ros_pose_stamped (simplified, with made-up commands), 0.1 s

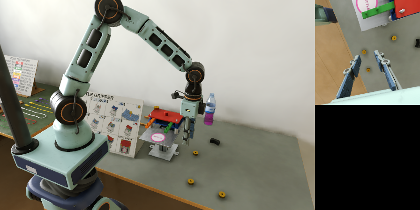R 254 -393 220, 0 2 -100, 100 -4 0, 46. Base. Camera -457 -562 743, 81 35 -46, 40 -92 0
pose: {position: {x: 0.2541, y: -0.3933, z: 0.2197}, orientation: {x: -0.720, y: -0.694, z: -0.007, w: 0.004}}
gripper: {position: 0.0457}
base: {forward: 0.0000, left: 0.0000, turn_left: 0.000}

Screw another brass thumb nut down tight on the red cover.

pose: {position: {x: 0.2382, y: -0.4441, z: 0.1917}, orientation: {x: -0.637, y: -0.771, z: -0.006, w: -0.001}}
base: {forward: 0.0000, left: -0.0001, turn_left: 0.000}
